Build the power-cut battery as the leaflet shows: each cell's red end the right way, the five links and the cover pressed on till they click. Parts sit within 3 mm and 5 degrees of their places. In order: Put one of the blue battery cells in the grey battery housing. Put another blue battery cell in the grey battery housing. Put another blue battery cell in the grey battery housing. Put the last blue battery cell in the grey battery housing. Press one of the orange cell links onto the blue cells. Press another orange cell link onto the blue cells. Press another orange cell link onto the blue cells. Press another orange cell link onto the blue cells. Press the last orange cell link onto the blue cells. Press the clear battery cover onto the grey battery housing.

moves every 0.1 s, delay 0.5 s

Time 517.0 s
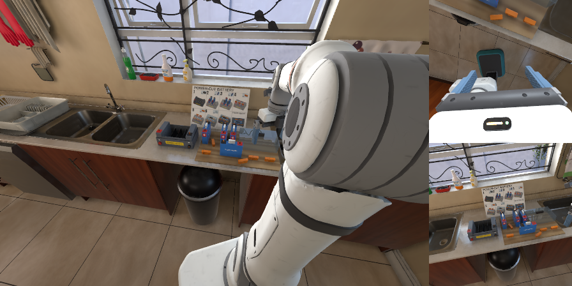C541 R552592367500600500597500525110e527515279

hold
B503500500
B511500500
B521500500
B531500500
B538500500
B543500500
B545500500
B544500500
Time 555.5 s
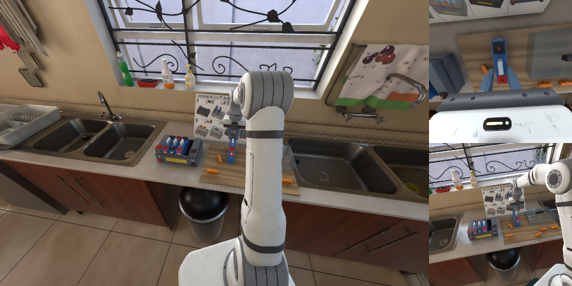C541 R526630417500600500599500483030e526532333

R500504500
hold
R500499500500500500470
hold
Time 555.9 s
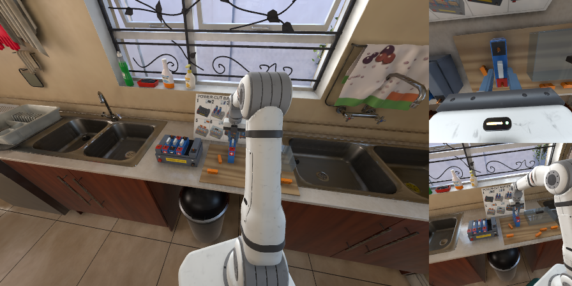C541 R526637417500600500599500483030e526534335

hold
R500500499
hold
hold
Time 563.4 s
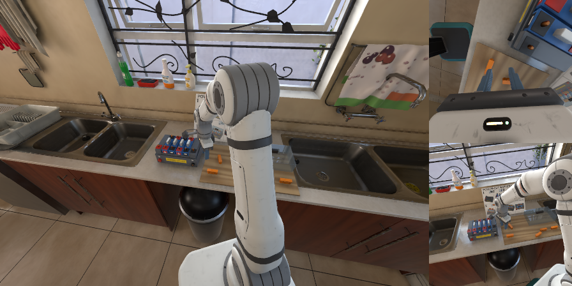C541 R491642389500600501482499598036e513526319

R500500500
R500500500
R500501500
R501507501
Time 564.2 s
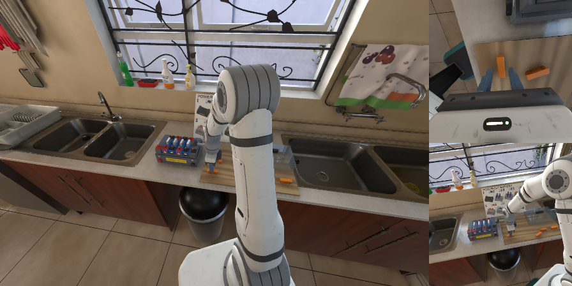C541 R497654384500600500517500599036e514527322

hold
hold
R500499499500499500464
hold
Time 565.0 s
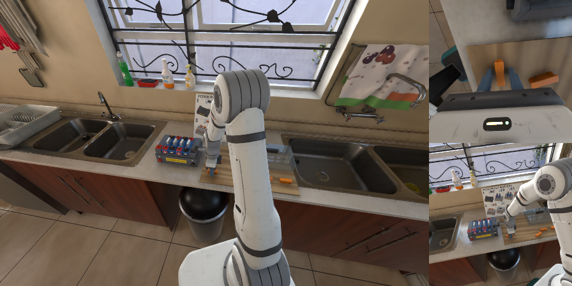C541 R497663384500600500517500599036e512531328

hold
hold
R500489500
R499475501
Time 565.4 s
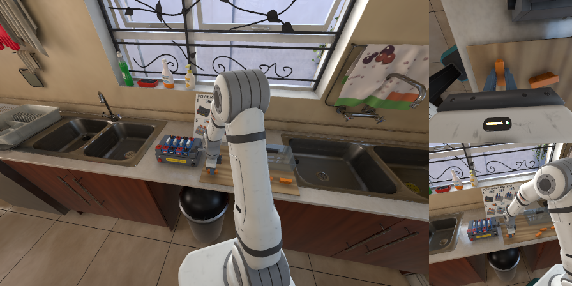C541 R497663384500600500516500599017e512531328

R493457502
R486445505
R474445510
R462452514
R450466519
R442478521500501500500
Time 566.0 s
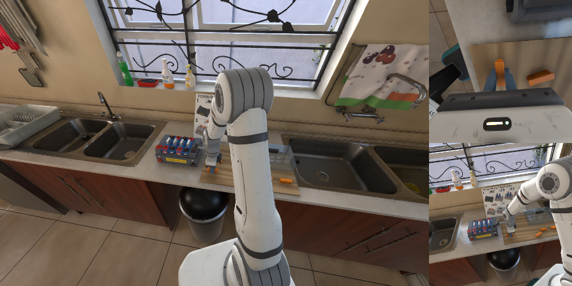C541 R497656384500600500516500599017e513527322

R438489523
R437496523
R437499523
R436500523
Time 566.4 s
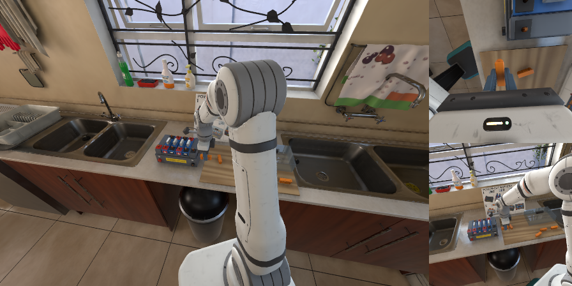C541 R484634389500600500516500599017e510525316

R437501523
R441503522
R455506517
R471508511
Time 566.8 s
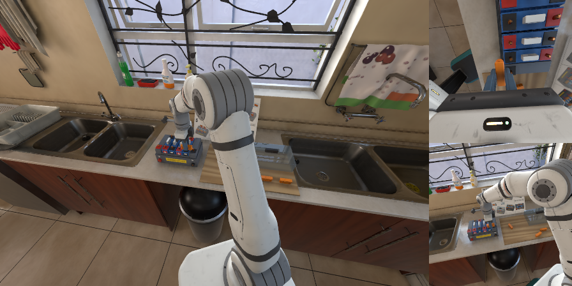C541 R458629399501600500517500599017e497534326

R486505505
hold
hold
R501500500
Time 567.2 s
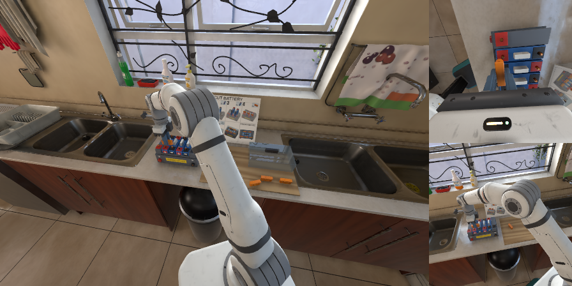C541 R432629408501600500517500599017e483548336

hold
hold
R502505500
R502511499
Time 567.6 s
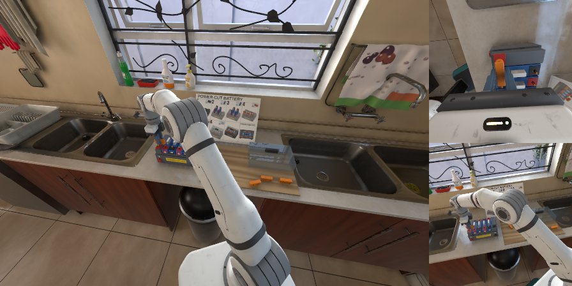C541 R426631410500600500517500599017e480550337

R502514499
R501515500
R500517500
R500518500
R500515500
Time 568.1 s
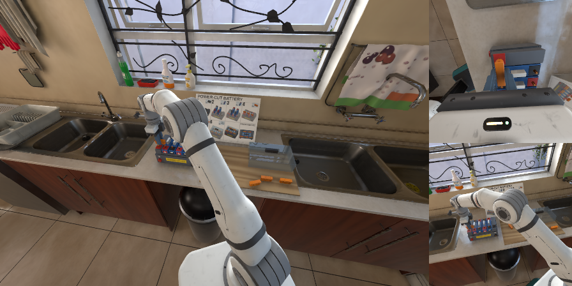C541 R427633410500600500517500599017e480551338

hold
hold
R501506500
R501499500
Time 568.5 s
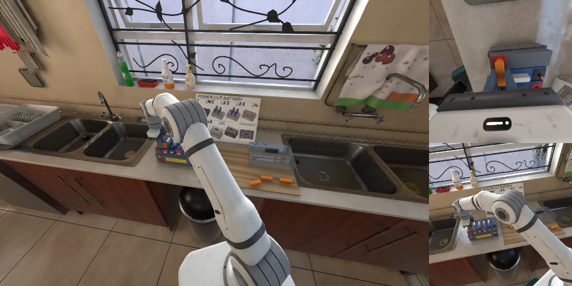C541 R427639410500600500517500599017e479552339

R501497500
hold
hold
R501497500500501500511
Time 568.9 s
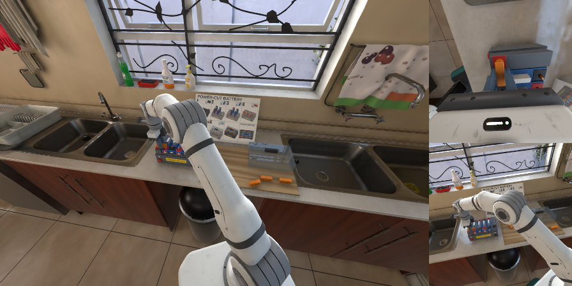C541 R427639410500600501517499599017e479552339

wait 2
R500500500499500499500
R499495500
R500485500
R508475499
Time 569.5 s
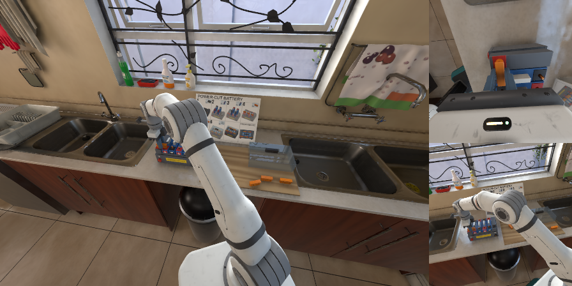C541 R427638410500600501517499599019e480551338

R522469498
R538473498500505500508
R553483497500513500500
R561496497500524500500
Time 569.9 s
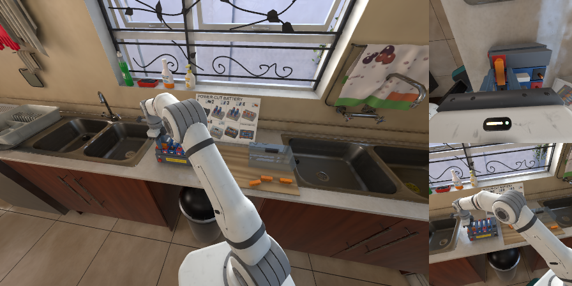C541 R427636410500600500517500599028e480551338

R564504497500533500500
R564509497500539500500
R563510497500542500500
R563511497500543499500
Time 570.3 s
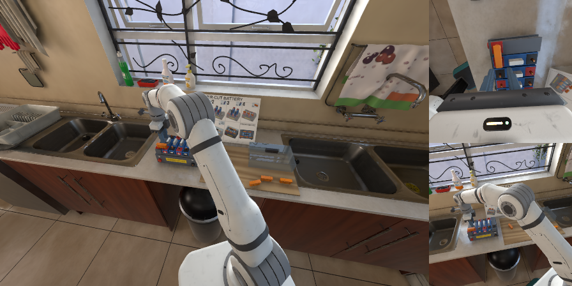C541 R439625410500600500522500597031e490541333

R563511497499541499500
R561515497500536500500
R558523498500529500500
R550533498500519499500
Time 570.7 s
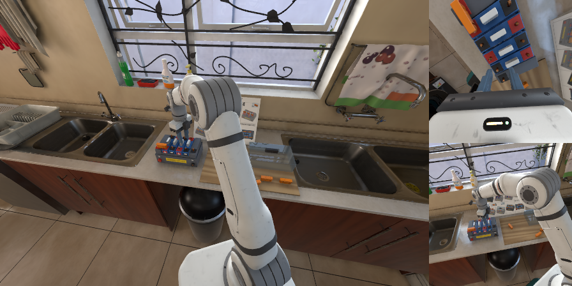C541 R466627408499600500567500574036e503533329

R538544498500509499500
R524544498
R512534499
R504520500
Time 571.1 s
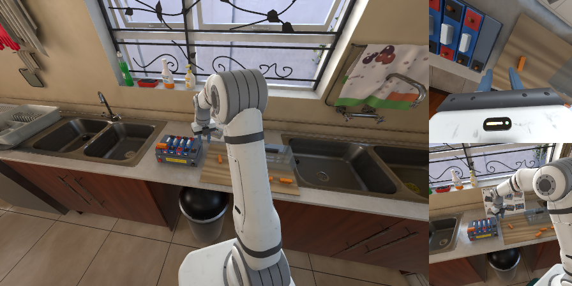C541 R493633407499600500597501526036e514530328

hold
R500501500
hold
hold
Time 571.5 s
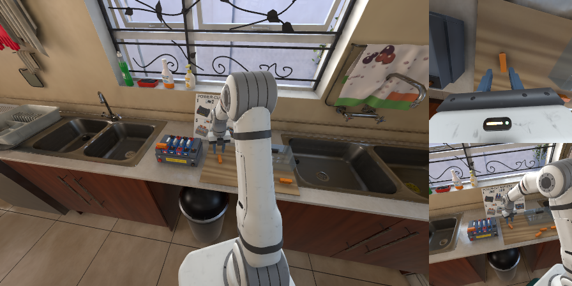C541 R507650406500600500599500513036e517534334

R500507500
R500514500
R500520500
R500520501
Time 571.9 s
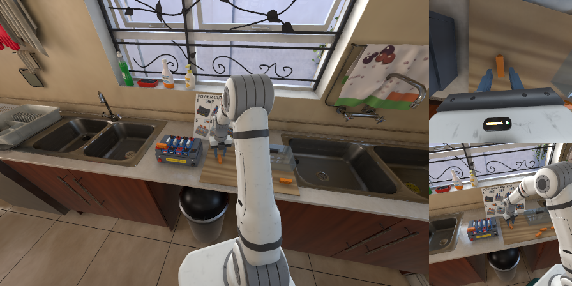C541 R508654406500600500599500514036e517535336

R500513500
hold
hold
R500499499500500500464
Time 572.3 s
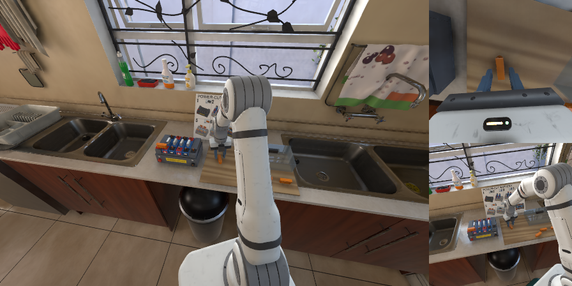C541 R508659406500600500599500514036e517537338

hold
R500500500
hold
hold
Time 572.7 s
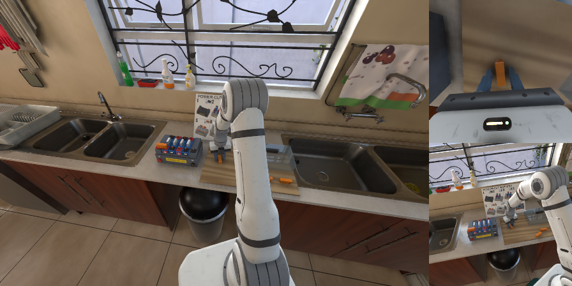C541 R507663406500600500599500514036e517539340

hold
hold
hold
R500491500500502500500
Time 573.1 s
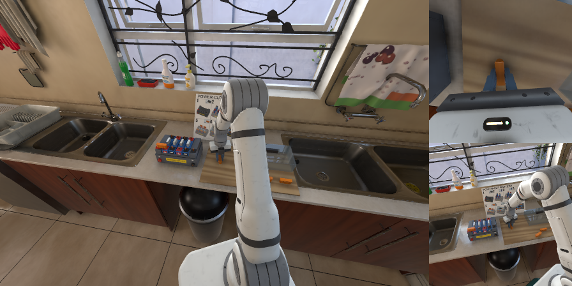C541 R507663406500600500599500514017e517539340

R499480500500507500500
R494464500500517500500
R487453500500527500500
R475451500500536500500
R466456500500540500500
R458466500500542500500
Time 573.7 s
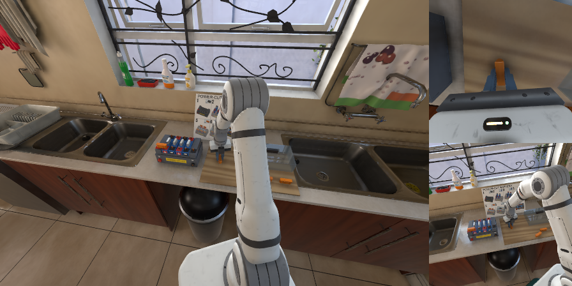C541 R507659406500600500600500509017e517537338

R454475500500543501500
R451483500500543501500
R449488500500543501500
R446491500500542501500
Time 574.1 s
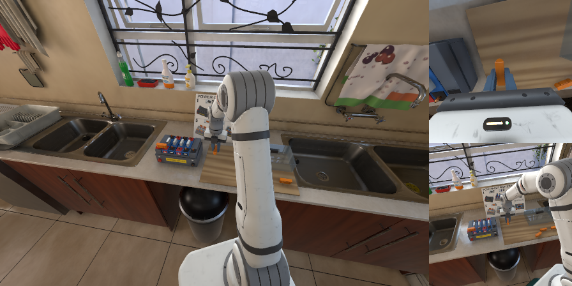C541 R498639407501600500592500461017e514531329

R444493500500542500500
R444496500500539500500
R446500500500534501500
R460505500500524501500
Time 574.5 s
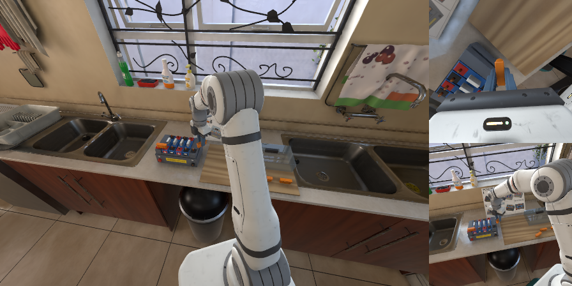C541 R477631406500600500551500414017e506532328

R477508500500515501500
R491506500
R498502500501502500500
hold
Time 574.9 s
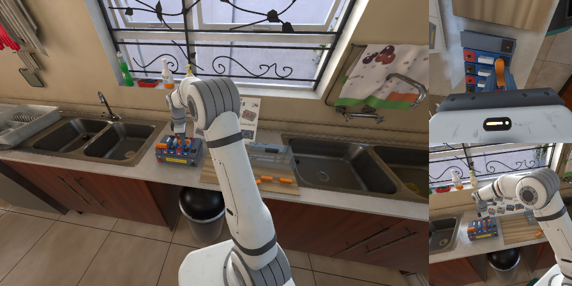C541 R453629407500600500497500400017e496537331

R500500500500500500500
hold
R499500500
R498501499
